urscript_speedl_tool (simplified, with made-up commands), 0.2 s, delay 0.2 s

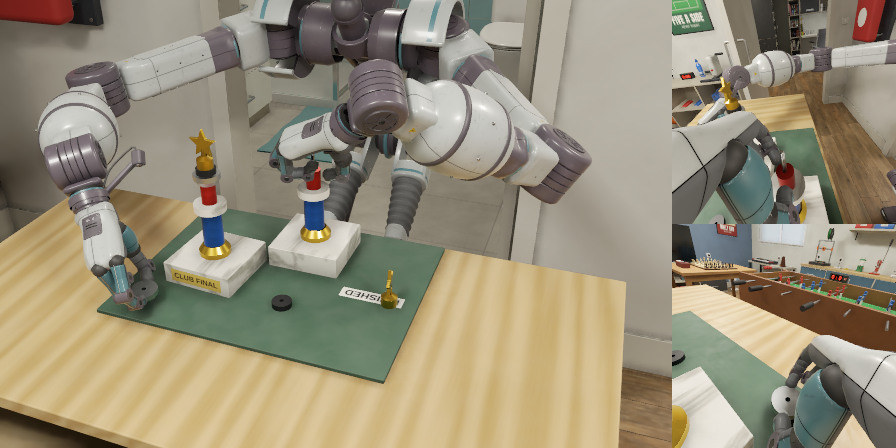R -328 697 962, 41 91 0, 2 -1 -100, 23, tips 24 27 134, 25 87 136, 9 54 84. L -47 554 1097, 4 91 41, 99 0 -12, 18, tips 24 -31 133, 26 -86 135, 9 -54 93. Camera 1558, -1 51 86, 100 1 0

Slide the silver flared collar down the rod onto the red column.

right: speedl(in_tool([0.074, -0.118, -0.172, -0.09, 0.00, 0.19]), a=5)
right: rq_move(237)
right: set_thumb([0.000, 0.000, 0.000])
right: set_index([0.000, 0.000, 0.000])
right: set_middle([0.000, 0.000, 0.000])
left: speedl(in_tool([-0.096, 0.086, -0.026, 0.34, 0.08, -0.55]), a=5)
left: rq_move(205)
left: set_thumb([0.000, 0.000, 0.000])
left: set_index([0.000, 0.000, 0.000])
left: set_middle([0.000, 0.000, 0.000])
